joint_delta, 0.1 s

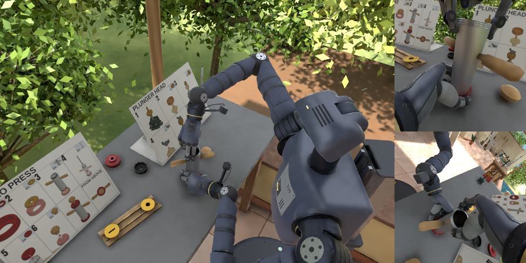R joints 127 70 -125 119 -56 55 138, 418 -221 983, 0 0 -100, 20 98 0, 49, tips 15 14 124, 24 77 125, 6 78 126, -10 43 56, -22 42 51. L joints 42 5 -87 106 -16 -65 120, 412 -224 839, 18 -75 -63, -98 -6 -21, 65, tips 19 -14 125, 21 -98 125, 1 -90 130, -10 -40 67, -22 -39 59. Torso joints 636. Base. Camera 384 550 1858, 2 -71 -70, -100 -6 3

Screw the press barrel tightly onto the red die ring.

R475478519470543537411504t499497500i500502500m500503500r500499500l500500500 L500500501498503501501485t499486498i500500500m500515499r500500500l500500500 B500500500
